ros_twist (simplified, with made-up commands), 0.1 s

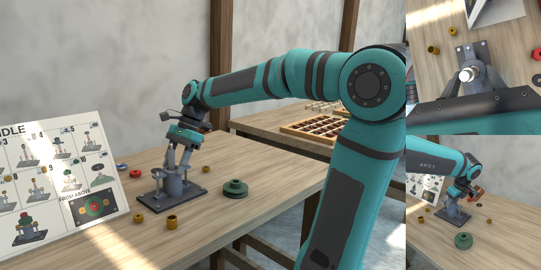R 482 115 97, -7 45 -89, 99 14 0, 58. Base. Camera -326 541 489, 80 -52 -31, -55 -84 0

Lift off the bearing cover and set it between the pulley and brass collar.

twist: {linear: {x: 0.009, y: -0.003, z: 0.120}, angular: {x: 0.00, y: 0.00, z: 0.00}}
gripper: {position: 0.048}
cmd_vel: {linear: {x: 0.000, y: 0.000}, angular: {z: 0.00}}
